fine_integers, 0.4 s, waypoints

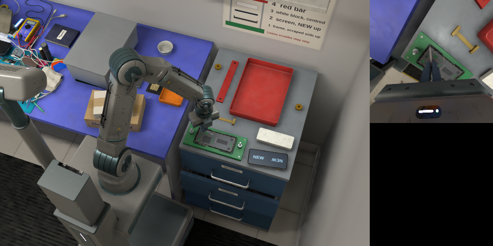R 380 -215 79, -1 0 -100, 75 -66 0, 4. Base. Camera -461 -603 1689, 44 25 -86, 43 -90 -4
37972,-21501,7921,28574,13022,-99,438,0,0,0

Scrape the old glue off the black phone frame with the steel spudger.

37653,-21017,7714,30201,8328,91,24,0,0,3
